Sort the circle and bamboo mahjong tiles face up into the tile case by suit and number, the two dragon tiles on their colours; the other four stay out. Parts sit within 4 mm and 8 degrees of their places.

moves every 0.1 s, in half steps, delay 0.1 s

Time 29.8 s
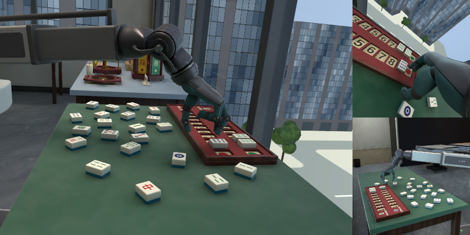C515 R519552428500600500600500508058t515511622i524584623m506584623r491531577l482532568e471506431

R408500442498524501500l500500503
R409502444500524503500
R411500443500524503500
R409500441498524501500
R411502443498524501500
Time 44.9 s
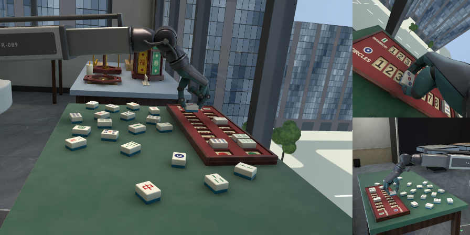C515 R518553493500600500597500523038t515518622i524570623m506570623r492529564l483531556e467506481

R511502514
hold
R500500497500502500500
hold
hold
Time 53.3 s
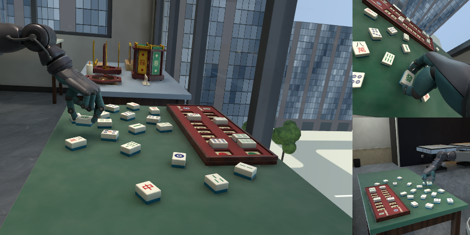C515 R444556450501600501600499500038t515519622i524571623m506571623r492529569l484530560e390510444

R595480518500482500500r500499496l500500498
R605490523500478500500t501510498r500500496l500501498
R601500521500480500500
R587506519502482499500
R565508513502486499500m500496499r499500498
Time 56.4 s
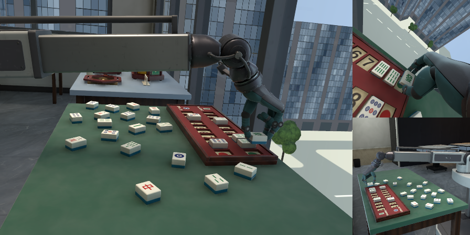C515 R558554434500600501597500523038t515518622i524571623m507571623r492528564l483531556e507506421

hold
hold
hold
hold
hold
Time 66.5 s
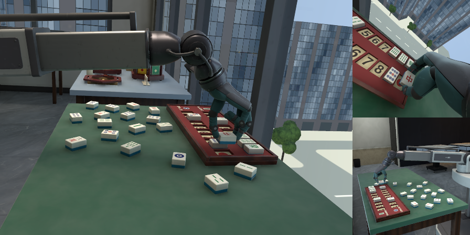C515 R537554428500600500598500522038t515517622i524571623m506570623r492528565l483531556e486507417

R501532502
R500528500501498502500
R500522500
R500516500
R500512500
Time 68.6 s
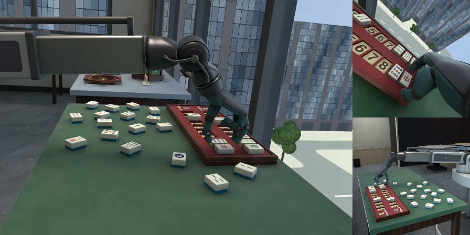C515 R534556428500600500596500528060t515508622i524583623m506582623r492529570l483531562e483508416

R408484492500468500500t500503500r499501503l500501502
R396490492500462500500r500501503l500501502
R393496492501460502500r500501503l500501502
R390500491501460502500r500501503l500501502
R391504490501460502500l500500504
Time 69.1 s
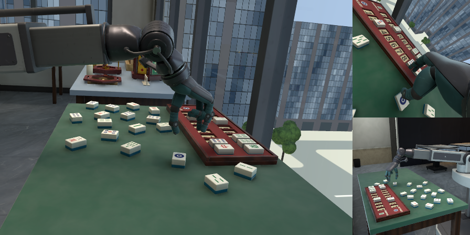C515 R510552427501600500584500555059t515511622i524584623m506584623r492530575l482532567e463505409

R393508492501460502500
R401514493500464503500r500500501
R414520493500468503500
R438518495500476503500
R461514495501484502500
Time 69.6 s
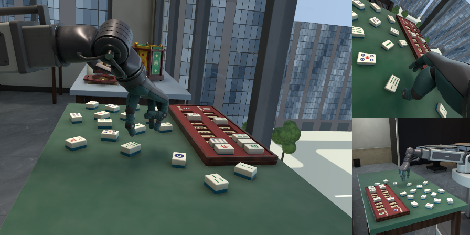C515 R483554425501600499561500579058t515511622i524584623m506584623r492531578l481532570e444508403

R482508496
hold
hold
hold
hold
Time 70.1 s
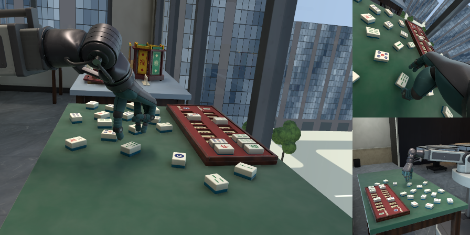C515 R477556425501600500555500583058t515511622i524584623m506584623r492531578l481532570e440510401

hold
hold
R501520502t500503500i500501500m500496500
R501538502t500507500i500498500m500493500
R503540500t500510500i500494500m500490500
R503532500t500509500i500493500m500494500
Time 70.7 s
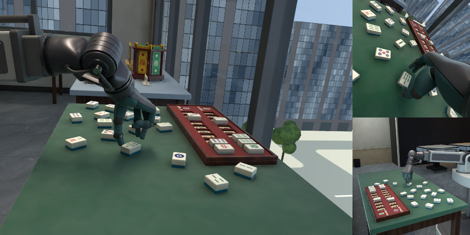C515 R477561425500600500555500583051t515515622i524583624m506579623r492531578l481532570e440513402

R503522500t500506500i500494500m500494500
R502514499t501500500i500495499
Rt500492500i500496500m500499500
Rt500495500i500496500m500498500
Rt500505499i500493500m500495499r500500498l501500499
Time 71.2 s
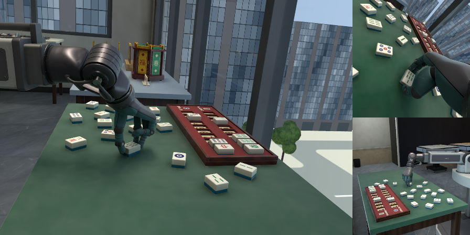C515 R478565425500600500555500583043t515516622i524574623m506574623r492531578l481532570e441517402

Rt501515497i499490498m500492497r500499496l502499496
Rt500501500i500496500m500498500r499500500l500500501
Rt501507499i499494499m500496499r499500500l500500501
Rt501515497i499490498m500493498r500499497l501500498
Rt502520495i499489498m500491497
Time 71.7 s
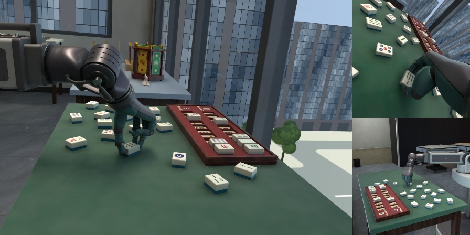C515 R478565425500600500555500583038t515517622i524570623m506570623r491531577l482532569e441517402

Rr501499496l502500496
Rt502520495i499489498m499491497r500499496l502500496
Rr500499496l501500496
Ri498488498r500499496l501499496
R502498499t502518496i498489498r500499496l500499496
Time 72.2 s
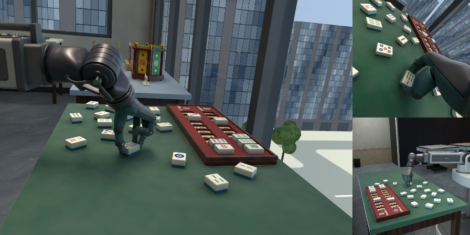C515 R478565425500600500555500583037t515518622i524570623m506570623r492529572l483531563e441517402

R502488499t502516497i499490498m500493498r500499496l500500496
R503476500t502515497i499491498r500499496
R512460506500502500500t501514497m500494498r500500496
R527448512500508500500t501513498i499492499m500494499l501500499
R547450522501514502500m500495499
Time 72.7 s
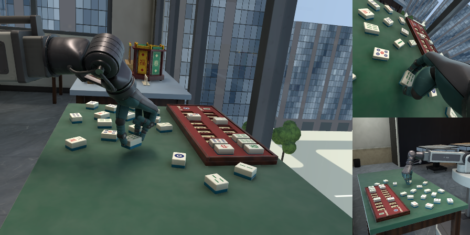C515 R479559426501600500557500582037t515517622i524570623m506570623r492528566l483531557e441513402

R564462531501518502500t501512498r500501498
R580478539500524500500r500501498
R590488545499528498500i499493499r500501498
R596496550500528500500
R598500549500528500500
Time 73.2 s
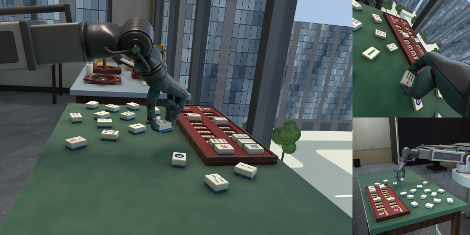C515 R498551436499600500572501569038t515517622i524570623m506570623r492529565l484531556e455505412

R598502549500530497500t501512498
R596500547500530497500
R595500548500530497500
R598502549499530498500
R598504549500530500500
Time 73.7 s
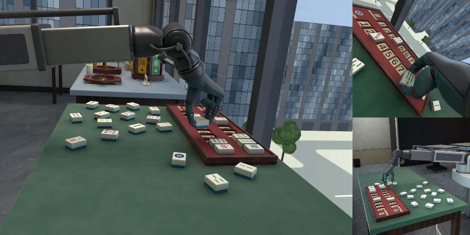C515 R524551449499600500588501548038t515517622i524570623m506570623r492529564l483531556e475505427

R596506547502528499500
R587508541500526497500
R574508537499524498500
R555506529499518498500
R536506518500512497500
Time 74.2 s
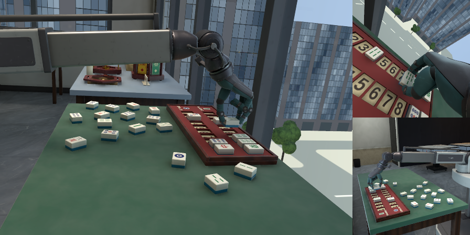C515 R546553461499600500597501526038t515517622i524570623m506570623r492529564l483531556e495505443

R519504505
hold
hold
hold
hold
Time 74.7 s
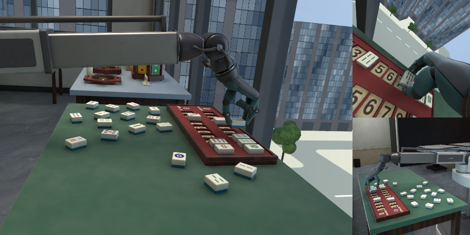C515 R550553462500600500597500523038t515517622i524570623m506570623r492529564l483531556e500506446

hold
R498498497
hold
hold
hold
R500514497
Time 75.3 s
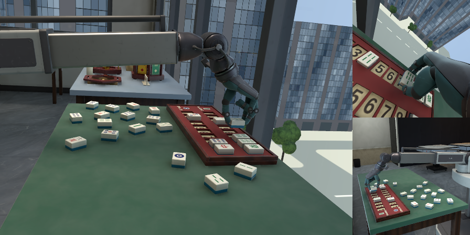C515 R549553462500600500597500523038t515517622i524570623m506570623r492529564l483531556e499506446

R500528497
R500532497
R502526499500498500500
R502520499
R500516497
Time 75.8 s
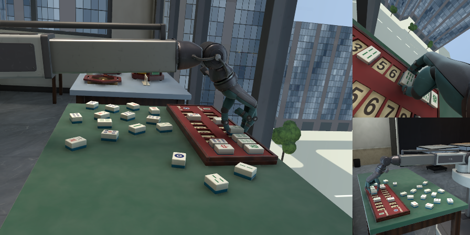C515 R550560462500600500597500524038t515517622i524570623m506570623r492529564l483531556e499511446

R499510498
R499506498
hold
hold
R500500497
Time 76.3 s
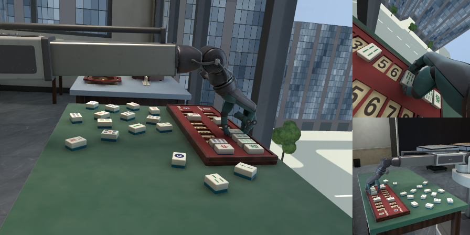C515 R550562462500600500597500524038t515517622i524570623m506570623r492529564l483531556e499514446

hold
Rt502509499i500494499m500496499
Rt501503500i500498500m500499500r500500499
R500498500t500499500i500501500m500501500r500500501
Rr499500500
Rt500499500i500501500m500501500r500500499
R500498497m500501500r500500499
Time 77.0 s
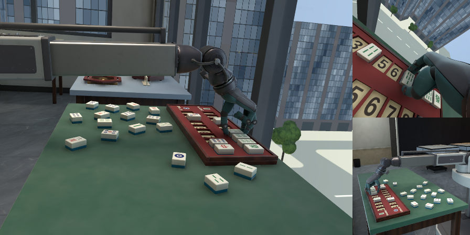C515 R550562462500600500597500524041t515516622i524571624m507571623r492529565l484531556e499514446

R500496497t500497500i500503500m500503500
R500488497t500495500i499507500m500508500r500500503l500500502
R500476497500502500500t500493499i499512499m500511499r499501506l499500508
R499466486500508500500i500510499l499500506
R498462471500516500500t500498500m500505500l499501509
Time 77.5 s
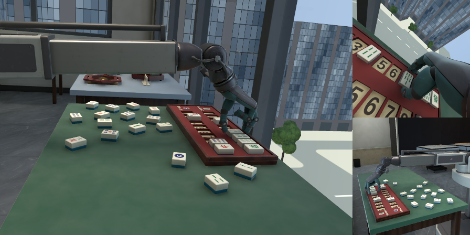C515 R550559462500600500597500523054t515511622i523579623m507580623r492529568l483531559e499511446

R497466450500526500500t500501500i500501500r500501503
R496474432500534500500t500502500r500501503l500501506
R494484414501536502500t500502500r500501503
R493490402498536501500r499501503
R493496395498538501500l501501502
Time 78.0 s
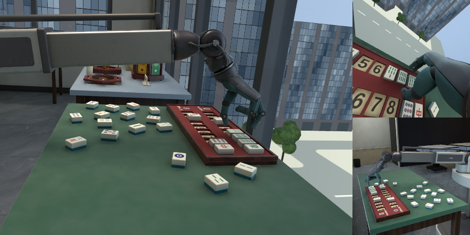C515 R548552448500600501600500499059t515510622i523584623m507585623r492531575l482531569e496505439

R492500398500536500500r500500502
R492504398500536500500
R492510400498536501500
R494516406498536501500
R495518421497536500500
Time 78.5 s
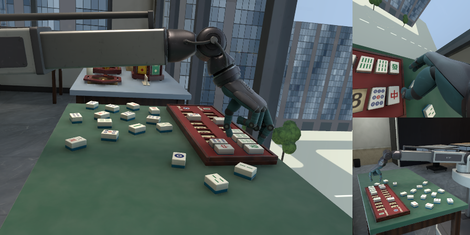C515 R546552420500600501594500466058t515511622i523584623m507585623r492531578l482532570e494505424

R495516441497530500500
R497512460498524501500
R500508480500514500500
hold
hold
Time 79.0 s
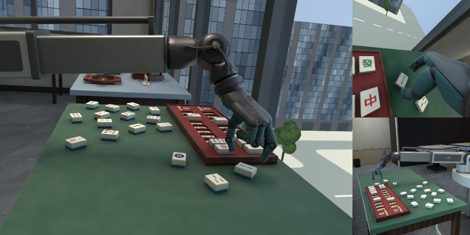C515 R545556407500600500583500444058t515511622i523584623m507585623r492531578l482532570e495508417

hold
hold
hold
R501500502
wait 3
R502520499t500503500i500496500m500496500
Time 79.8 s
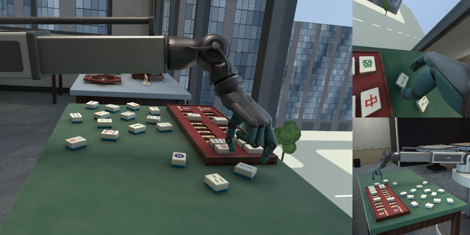C515 R545556407500600500583500444058t515511622i523584623m507585623r492531578l482532570e495509418

R503538500t500506500i500493500m500493500
R503542500t500509500i500490500m500490500
R500534500500498500500t500509500i500490500m500494500
R500522500t500507500i500495500m500494500
R500512500t500498500i500499500m500498500
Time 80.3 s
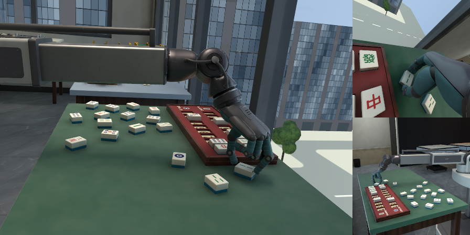C515 R545564407500600500583500445040t515519622i523574623m507575623r492531578l482532570e495515418

Rt501500499i500496499m500496499r500500498
Rt501508498i499493499m499493498r500499496l501499497
Rt502515496i499491498m499492497l502499496
Ri499493499m500494498r500499496l502499496
R500498497t501516497i500491499m500492498r500499496l502499496
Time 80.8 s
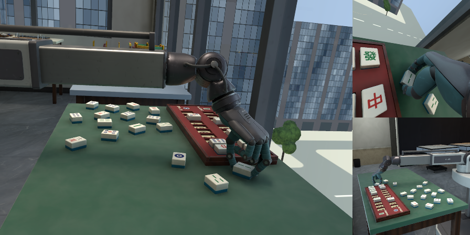C515 R545565407500600500583500445038t515519622i523571623m506571622r492531576l483531567e495517418

R500488497t500513498m500493499r500499496l501499496
R501476502t500511498i500492499r500499496l501499496
R500458513500498500500t500511498i499493499m500494499r500499496l501500497
R499446528500494500500t501510498i499494499m500495499r500499496l500500498
R497450548500488500500i499495499r500499496l500500498
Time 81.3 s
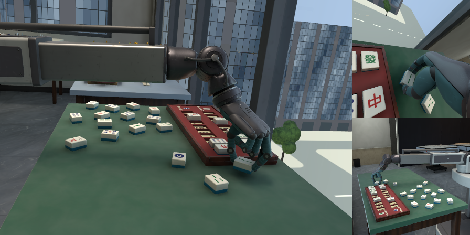C515 R545560408500600500584500445038t515518622i524571623m507571623r492529571l484530561e495513419

R497462568500484500500r500499496
R494476588501480502500t501509498r500500496l500501499
R493486599501478502500m500496499l500501499
R492494604500476500500
R493498606500474500500t501510499r500500497l501501499
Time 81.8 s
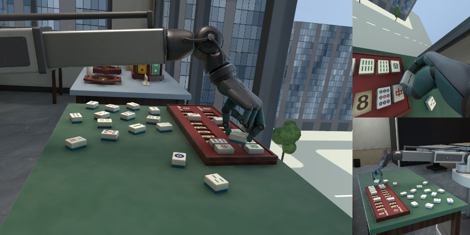C515 R544552428500600500591500459038t515518622i524571623m507571623r492528566l483530558e493505432

R493500606500474500500
R493500606503476500500
R493500606503476500500t501510498
R492500604502476499500
R492500604500476500500
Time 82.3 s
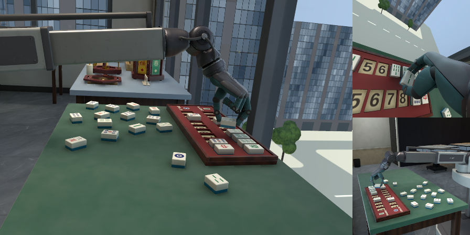C515 R542552456500600500598500480038t515518622i524571623m507571623r492528564l483531556e490505452

R492498604501476502500
R493498603503476500500
R493500603502474499500
R493502603502474499500
R493502603501476502500
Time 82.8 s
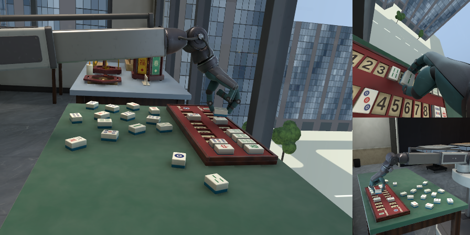C515 R540552485500600499600500503038t515518622i524571623m507571623r492528564l483531556e489505471

R493504593501480502500
R494506580502482499500
R495506559502486499500
R498504537503490500500
R499502516
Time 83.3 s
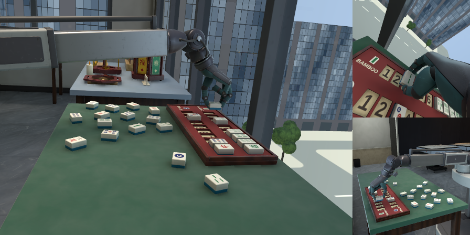C515 R538553508500600499598500520038t515518622i524571623m507571623r492528564l483531556e490506487

hold
R500500497500500500500
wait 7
R500498497
hold
hold
R502498499
hold
R502502499
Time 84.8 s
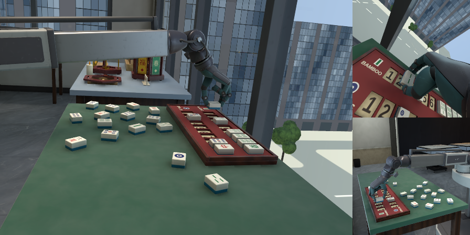C515 R538553510500600500597500523038t515518622i524571623m507571623r492528564l483531556e490506488

R500514500500502500500
R501526502
R501530502500502500500
R503526500500502500500
R502520499
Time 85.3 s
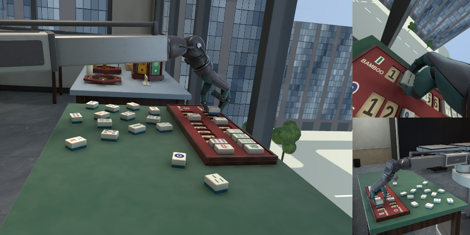C515 R538558511500600500598500522038t515518622i524571623m507571623r492528564l483531556e490510489

R500516497
R500512497
R502508499
hold
hold
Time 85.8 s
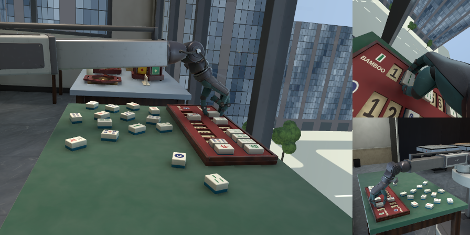C515 R539562511500600500598500521038t515518622i524571623m507571623r492528564l483531556e490514489

R499498498t501507499i500497500m499497499
Rt500502500i500499500m500499500r500500499
R502496499t500499500i500500499m501500500r500500501
Ri500501500m500501500r499500500
Rt500499500m500501500r500500499
R500498497i500501500m500501500r500500499
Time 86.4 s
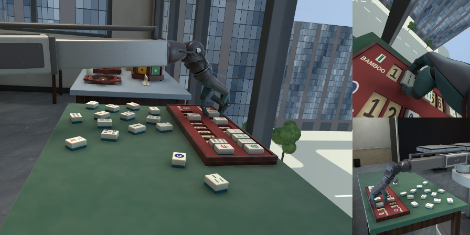C515 R539562511500600500598500521041t515516622i524572622m507572623r492528565l484531556e490513490

R500488497t500497500i500503500m500503500
R498476497t500494500i500508500m500508500r500500503l500499504
R488466497500496500500t500493500i500510501m500511500l499500505
R474462492500492500500t500497500i500508500r499502508l499501509
R455464487500486500500r499502507l500501508
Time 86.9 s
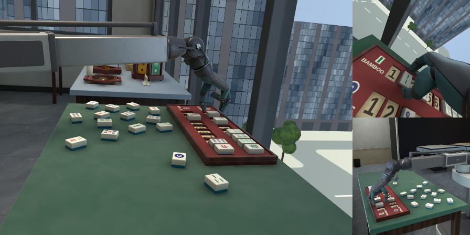C515 R537558511500600500598500522055t515511622i524580623m507580624r492528567l483531559e489510489

R437472483500480500500t500501500r499501505l500500503
R419484479501474502500r500501503l500501502
R409490477501470502500m499500499r500501503l500501502
R404494473501468502500r500501503l500501505
R402498474501468502500
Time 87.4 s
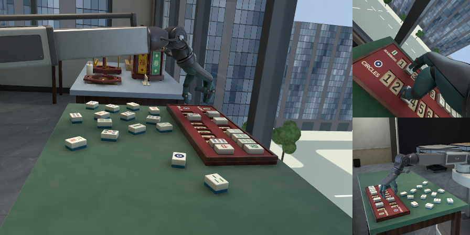C515 R519551506500600500591500540059t515511622i524584623m507584623r492531576l482532567e474505480

R402500474501468502500l500500502
R402500474501468502500l500500501
R402500474500468503500
R402502474498468501500
R402504474498468501500
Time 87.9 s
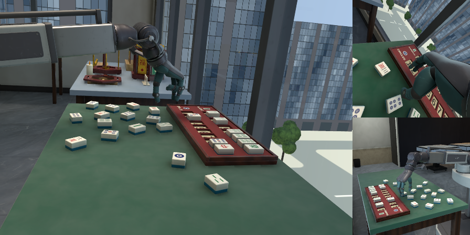C515 R496551501501600500578499563058t515511622i524584623m506584622r492531578l482532570e453505467

R405508475501468502500
R415514477501472502500
R427518480500476503500
R445516484500482503500
R464512490500488503500
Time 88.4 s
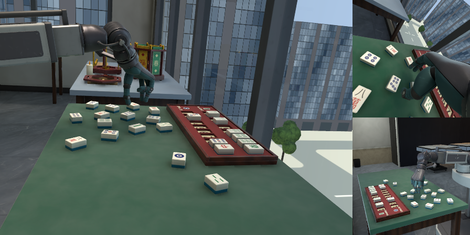C515 R469554494501600500556500583058t515511622i524584623m506584622r492531578l482532570e435508458

R484508495500494503500
hold
hold
hold
hold
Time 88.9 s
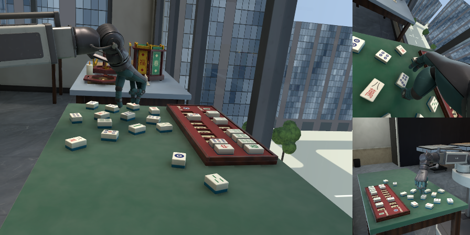C515 R464556493500600500552500586058t515511622i524584623m506584622r492531578l482532570e432509456

R502520499500498500500t500502500i500497500m500499500
R504538499t500505500i500494500m500495500
R506542501t500509500i500491500m500492500
R506534501t500511500i500493500m500490500
R502522499i500495500m500494500
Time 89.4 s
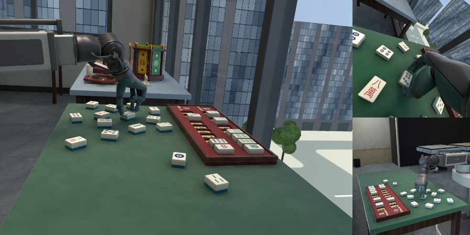C515 R465563494500600499551501586045t515517622i524577623m506578623r492531578l482532570e432514456

R502512499t500505500i500495500m500496500
Rt500496499i500498500m500499500
Rt501503498i499495499m500496499r500499497l501500498
Rt501512496i499493499m500493498r500499496l501499496
R500500497t501515496m500493498r500499496l502499496
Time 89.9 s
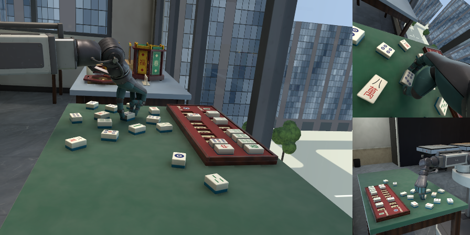C515 R465565494500600499551501586039t515519622i524573623m506573622r492531577l482532569e432517457

R500498497t501515497i499492499m500491498r500499496l502499496
R502488499t501512498m500492498r500499496l501500496
R503476498t501510498i499492499r500499496l501499496
R514458492500504500500t501510498i500494499m500494499r500499496l501499496
R529446482500510500500t501509498m500495499r500499496l500500497
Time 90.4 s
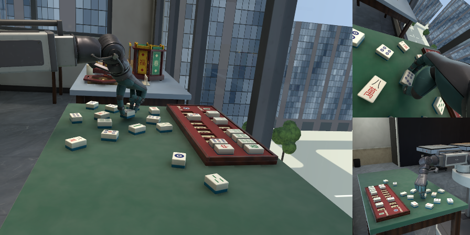C515 R465562494500600499551501586038t515519621i523572623m506572622r492529571l484530562e432515457

R549450472500516500500i500495499r500499496l500500498
R569462462502522499500t500509499i499496500r500499496l500501498
R585478453500530500500r500500496
R594488445500534500500l500501499
R602494442500536500500
